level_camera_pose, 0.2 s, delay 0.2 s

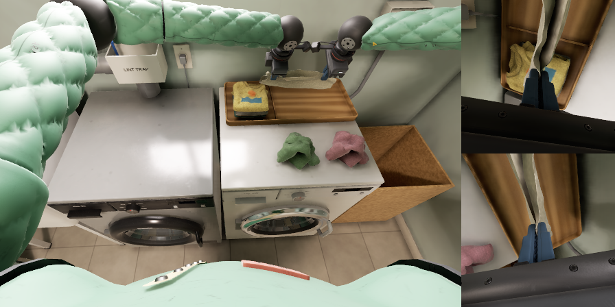R 352 527 697, 0 94 34, 0 -34 94, 2. L 160 526 698, 0 94 34, 0 34 -94, 3. Base. Head 0 56. Camera 723, 0 83 55, 100 0 0
R588632424500594534500466594002 L540631424500594534500534406003 B500500500 E500500

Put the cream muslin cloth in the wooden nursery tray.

R602635434499594534497466594000 L554635432498594534503534406000
